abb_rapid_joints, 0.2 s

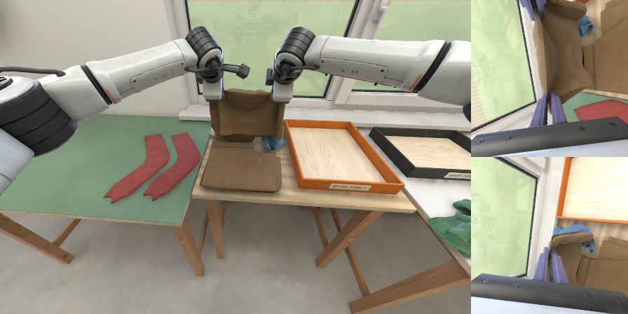R joints 107 20 -102 70 -116 62 154, 747 -135 252, 76 -6 -64, -64 5 -77, 8. L joints 98 11 -87 60 -123 64 -38, 760 52 253, 76 -6 -64, -64 4 -77, 9. Torso joints 246. Base. Head 0 41. Camera 155 0 483, 75 0 -66, 0 -100 0
T_ROB_R: MoveAbsJ [107.3,20.4,-102.4,70.3,-116.1,61.8,153.7], vmax, fine, tool0;
T_ROB_R: g_MoveTo 7.9;
T_ROB_L: MoveAbsJ [98.1,10.9,-86.7,59.9,-123.0,63.7,-37.8], vmax, fine, tool0;
T_ROB_L: g_MoveTo 9.3;
Set_torso [246.3];
Set_base [0.0,0.0,0.0];
Set_head [0.1,41.2];

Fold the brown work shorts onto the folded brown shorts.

T_ROB_R: MoveAbsJ [106.2,22.0,-103.3,74.8,-118.9,62.0,157.8], vmax, fine, tool0;
T_ROB_R: g_MoveTo 5.7;
T_ROB_L: MoveAbsJ [96.6,13.1,-87.8,65.2,-125.2,63.9,-33.9], vmax, fine, tool0;
T_ROB_L: g_MoveTo 6.1;
